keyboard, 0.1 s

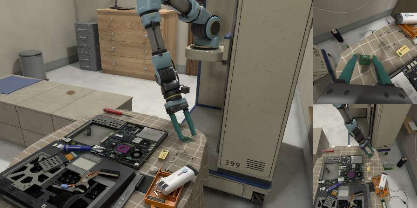R 118 489 800, 34 77 -54, -85 1 -52, 48. Camera 513, 0 41 91, 100 0 0

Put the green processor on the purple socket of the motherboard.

> f3
